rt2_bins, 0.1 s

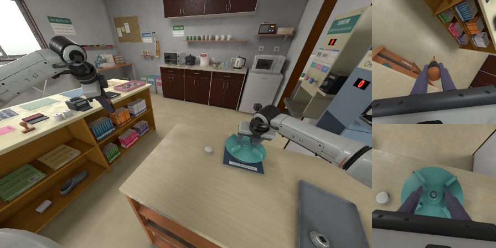R 716 -72 99, 50 3 -86, 6 -100 0, 66. L 500 560 279, 39 27 -88, 60 65 47, 28. Base. Camera 152 34 532, 77 32 -56, 38 -92 0

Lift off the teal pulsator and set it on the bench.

0 128 128 128 128 128 128 123 128 128 128 128 128 128 218 128 128 128
